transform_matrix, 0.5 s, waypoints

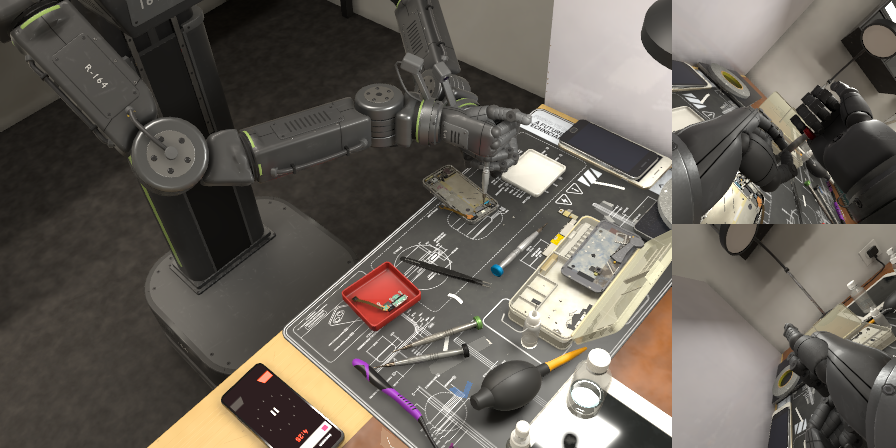R 564 206 158, 40 91 -4, 92 -40 2, 0, tips 46 84 65, 19 39 47, 4 38 45, -11 35 39, -24 37 53. L 547 146 85, 49 -87 0, -87 -49 0, 0, tips 15 -30 90, 16 -45 92, 6 -38 53, -8 -35 47, -18 -35 43. Base. Camera 937 -415 763, -53 39 -75, 69 72 -11
right matrix: 0.001 0.916 0.402 0.564 0.046 -0.402 0.915 0.206 0.999 0.018 -0.042 0.158; gripper: 0.000; thumb: 0.046 0.084 0.065; index: 0.019 0.039 0.047; middle: 0.004 0.038 0.045; ring: -0.011 0.035 0.039; little: -0.024 0.037 0.053
left matrix: -0.004 -0.870 0.493 0.547 0.001 -0.493 -0.870 0.146 1.000 -0.003 0.003 0.085; gripper: 0.000; thumb: 0.015 -0.030 0.090; index: 0.016 -0.045 0.092; middle: 0.006 -0.038 0.053; ring: -0.008 -0.035 0.047; little: -0.018 -0.035 0.043
base: 0.000 0.000 0.000

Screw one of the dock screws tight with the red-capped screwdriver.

right matrix: 0.000 0.916 0.402 0.564 0.041 -0.402 0.915 0.206 0.999 0.017 -0.038 0.157; index: 0.020 0.041 0.047; middle: 0.004 0.040 0.044; ring: -0.011 0.037 0.039
left matrix: -0.002 -0.983 0.181 0.546 0.001 -0.181 -0.983 0.145 1.000 -0.001 0.001 0.084; thumb: 0.015 -0.036 0.087; index: 0.017 -0.040 0.088; ring: -0.008 -0.034 0.047
